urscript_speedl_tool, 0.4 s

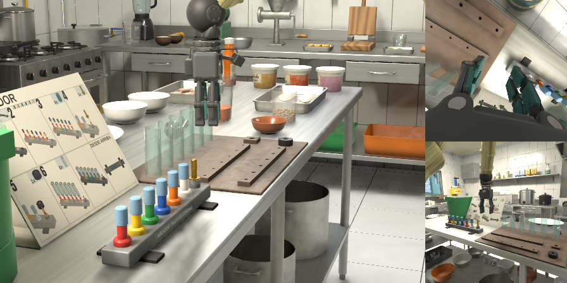R -13 332 1580, 1 100 -1, -9 -1 -100, 56. Base. Camera 1388, 0 24 97, 100 1 0

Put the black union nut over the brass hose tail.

speedl(in_tool([0.101, -0.213, -0.001, 0.00, -0.01, -0.63]), a=5)
rq_move(127)
set_base([0.000, 0.000, 0.000])
